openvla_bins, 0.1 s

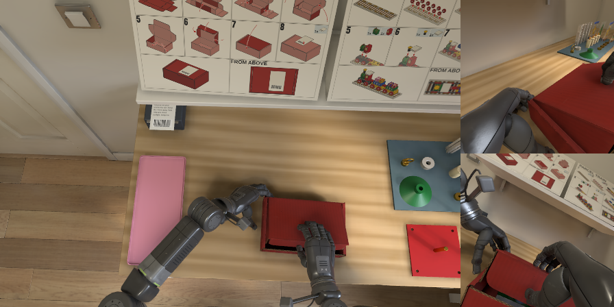R 191 228 1021, -17 -21 96, 10 -98 -19, 43, tips 15 18 124, 21 74 125, 4 77 125, -12 78 122, -28 78 109. L 92 170 1120, 49 52 70, -47 83 -29, 86, tips 15 3 124, 21 -98 125, 4 -97 125, -13 -97 122, -28 -97 106. Base. Camera 1163, -1 -33 -94

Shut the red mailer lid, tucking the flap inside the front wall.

128 132 130 125 130 129 77 128 128 128 128 128 128 128 128 128 128 128 128 128 128 128 128 128 128 128 128 128 218 128 128 128 128 128 128 128 128 128 128 128 128 128 128 128 128 128 128
